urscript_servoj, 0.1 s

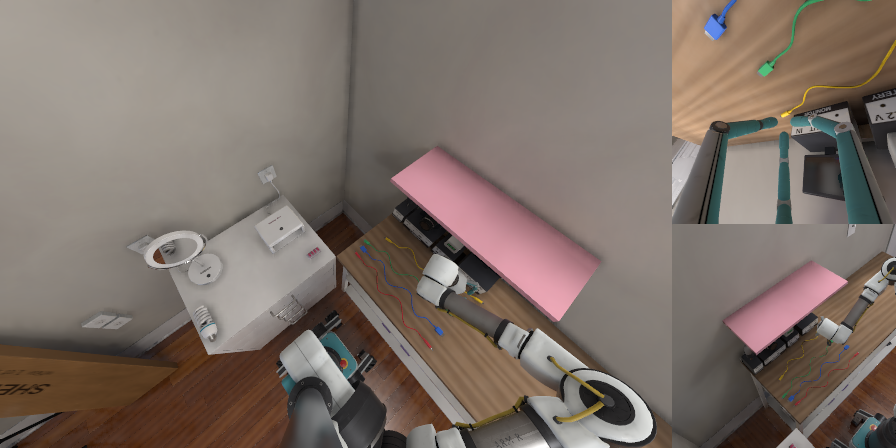R joints 122 22 -127 122 73 -88 73, 610 -153 867, 40 -48 -78, 87 47 16, 20, tips 0 -18 199, 16 9 200, -11 7 200. Torso joints 252. Base. Camera 131 44 1757, 30 36 -88, 76 -65 0
servoj([2.1250, 0.3801, -2.2241, 2.1289, 1.2783, -1.5295, 1.2778])
rq_move(226)
set_thumb([0.000, -0.018, 0.199])
set_index([0.016, 0.009, 0.200])
set_middle([-0.011, 0.007, 0.200])
set_torso([0.252])
set_base([0.000, 0.000, 0.0000])

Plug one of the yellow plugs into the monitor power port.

servoj([2.0005, 0.3520, -2.2609, 1.9656, 1.1790, -1.5947, 1.4128])
set_thumb([0.000, -0.017, 0.199])
set_index([0.016, 0.009, 0.199])
set_torso([0.254])
set_base([0.000, 0.000, -0.0001])
